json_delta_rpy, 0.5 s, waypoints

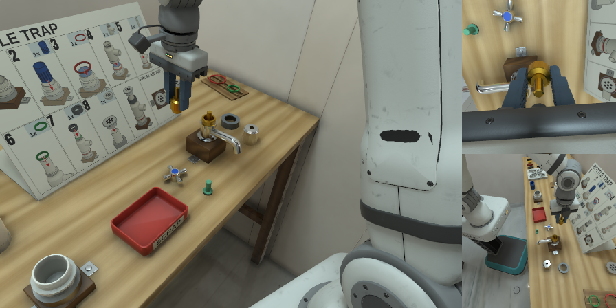R 572 19 973, 0 1 -100, 93 36 0, 27. Camera 51 268 1332, 59 -47 -65, -53 -84 12

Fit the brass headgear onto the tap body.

{"arm": {"position": {"x": -15.2, "y": -70.7, "z": -0.4}, "rotation": {"roll": -0.3, "pitch": -0.2, "yaw": 47.8}, "grip": 0.00}}
